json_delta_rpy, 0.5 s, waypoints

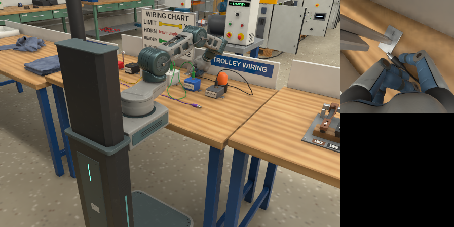R 766 132 870, 18 57 -80, -25 -76 -60, 0, tips 0 22 127, 18 0 158, 0 -18 95, -18 0 158. Base. Camera -719 -719 1468, 73 51 -46, 58 -82 0

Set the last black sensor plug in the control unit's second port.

{"arm": {"position": {"x": 0.3, "y": 0.7, "z": -4.2}, "rotation": {"roll": -0.1, "pitch": -0.1, "yaw": 0.0}, "thumb": {"thumb_x": 0.0, "thumb_y": 6.5, "thumb_z": -7.2}, "index": {"index_x": -11.3, "index_y": 0.0, "index_z": -2.5}, "middle": {"middle_x": 0.0, "middle_y": -5.5, "middle_z": 2.0}, "ring": {"ring_x": 12.1, "ring_y": 0.0, "ring_z": -3.1}}, "base": {"forward": -0.1, "left": 0.0, "turn_left": 0.0}}
